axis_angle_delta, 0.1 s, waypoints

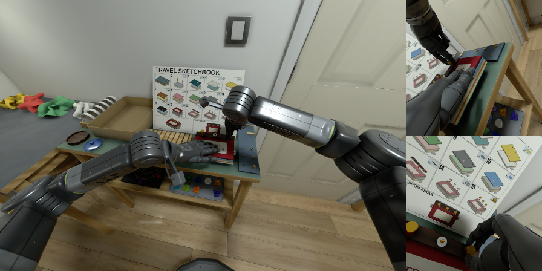R 589 -67 880, -1 5 -100, 96 -29 -2, 13, tips 14 32 125, 24 61 126, 6 60 125, -9 40 62, -21 39 56. L 453 56 832, 9 -8 -99, -67 73 -12, 30, tips 56 -104 75, 27 -143 96, 5 -154 101, -18 -145 98, -40 -123 85. Base. Head 4 33. Camera 172 7 1257, 73 6 -68, 7 -100 -1

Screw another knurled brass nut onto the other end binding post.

right position: 0.1 0.0 0.0; rotation: -0.06 0.02 -1.00 7.3; gripper: 1.4; thumb: 0.1 0.1 -0.1; index: 0.0 0.0 0.0; middle: 0.0 0.2 0.0; ring: 0.0 0.0 0.0; little: 0.0 0.1 0.1
left position: -0.2 0.2 -1.0; rotation: 0.64 0.77 0.00 3.8; gripper: 1.5; thumb: 0.0 0.0 0.0; index: 0.0 -0.1 0.0; middle: 0.0 2.0 1.8; ring: 0.0 0.1 0.1; little: 0.0 0.1 0.1
base: 0.0 0.0 0.0
head: -0.1 0.2
